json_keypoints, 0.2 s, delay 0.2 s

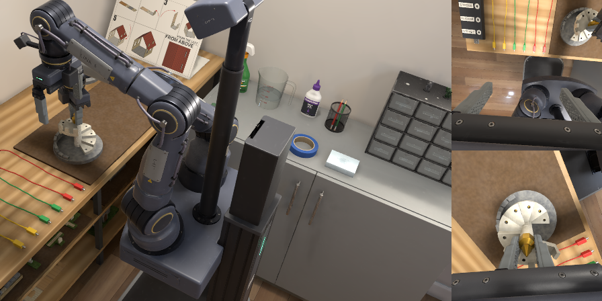R 452 -1 995, 0 0 -100, -91 42 0, 24. L 303 219 1245, 0 0 -100, 0 -100 0, 110. Base. Camera -359 936 1983, 24 -71 -66, -89 -43 14
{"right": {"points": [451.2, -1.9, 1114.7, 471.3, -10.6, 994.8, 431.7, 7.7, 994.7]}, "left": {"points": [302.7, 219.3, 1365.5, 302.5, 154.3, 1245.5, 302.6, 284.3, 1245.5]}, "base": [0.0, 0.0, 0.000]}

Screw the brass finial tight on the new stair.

{"right": {"points": [451.5, -2.0, 1113.7, 477.4, -13.6, 993.7, 426.0, 10.1, 993.7]}, "left": {"points": [302.8, 219.4, 1365.4, 302.7, 154.4, 1245.4, 302.8, 284.4, 1245.4]}}
